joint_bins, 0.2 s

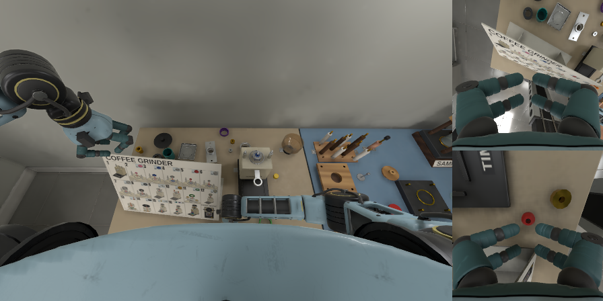R joints 24 20 -93 94 -157 74 87, 207 -16 757, 0 0 -100, -100 0 0, 19, tips 19 -18 109, 19 18 109, -19 18 109, -19 -18 109. L joints 120 87 -117 136 -87 91 -21, 333 300 1126, 0 0 -100, 34 -94 0, 11, tips 19 14 109, 19 -13 109, -19 -13 109, -19 13 109. Torso joints 843. Base. Head 0 62. Camera 117 2 1524, 47 0 -88, 0 -100 0

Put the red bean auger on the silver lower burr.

127 125 127 119 127 122 127 44 128 128 128 128 128 128 128 128 128 128 128 128 128 128 128 128 128 128 128 25 128 128 128 128 128 128 128 128 128 128 128 128 128 128 128 128 128 128
